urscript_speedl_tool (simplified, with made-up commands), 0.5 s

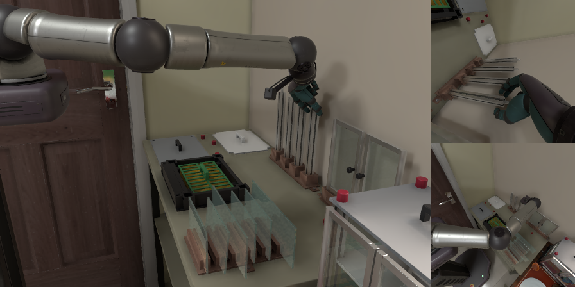R 267 272 987, 61 77 19, -29 0 96, 34, tips 15 22 125, 24 71 126, 6 71 125, -10 40 66, -22 39 59. Base. Camera 506, 0 35 94, 100 1 0

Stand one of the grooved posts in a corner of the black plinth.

speedl(in_tool([0.001, 0.000, 0.001, 0.00, 0.00, 0.00]), a=5)
rq_move(195)
set_thumb([0.000, 0.014, 0.000])
set_index([0.000, -0.012, 0.000])
set_middle([0.000, -0.010, 0.000])
set_ring([0.000, 0.000, 0.000])
set_little([0.000, 0.000, 0.000])
set_base([0.000, 0.000, 0.000])
